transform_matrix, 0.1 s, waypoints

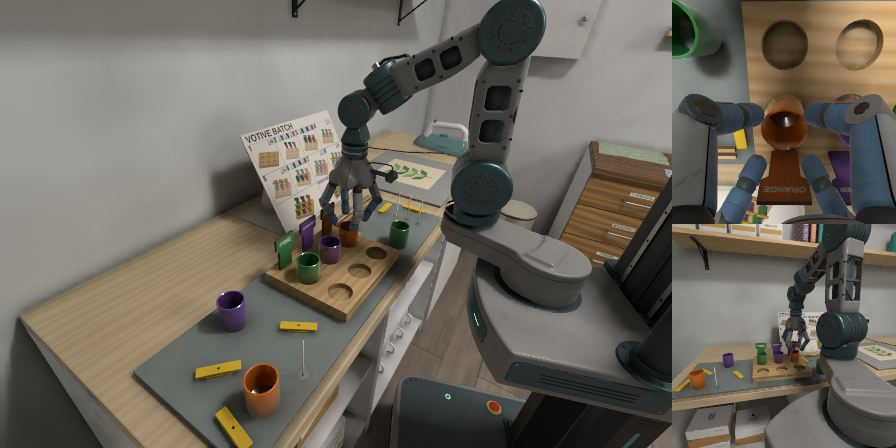R 466 -122 115, 0 -1 -100, 90 43 0, 58, tips 0 -38 157, 39 0 158, 0 39 158, -39 0 158. Camera 357 580 520, 17 -84 -52, -97 -23 5
matrix: -0.431 0.902 -0.001 0.466 0.902 0.431 -0.009 -0.122 -0.008 -0.005 -1.000 0.115; gripper: 0.058; thumb: 0.000 -0.038 0.157; index: 0.039 0.000 0.158; middle: 0.000 0.039 0.158; ring: -0.039 0.000 0.158

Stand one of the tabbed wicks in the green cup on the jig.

matrix: -0.436 0.900 -0.004 0.468 0.900 0.436 -0.004 -0.122 -0.001 -0.005 -1.000 0.124; gripper: 0.044; thumb: 0.000 -0.027 0.158; index: 0.027 0.000 0.158; middle: 0.000 0.026 0.158; ring: -0.026 0.000 0.158
